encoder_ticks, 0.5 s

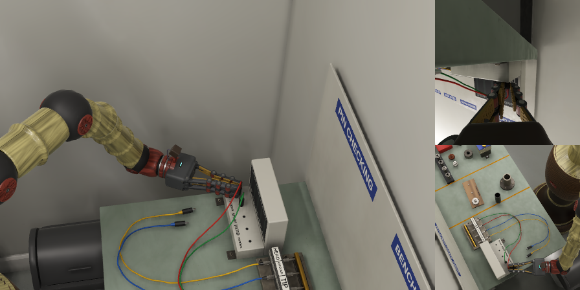R joints -42 65 22 68 -101 83 -26, 741 269 65, 81 -58 -3, 58 81 -2, 12. Torso joints 297. Camera 355 -683 1400, 22 62 -75, 95 -31 3
1576,2790,2295,2817,901,2993,1754,12,297

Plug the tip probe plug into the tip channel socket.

1575,2783,2297,2824,899,2987,1761,24,297
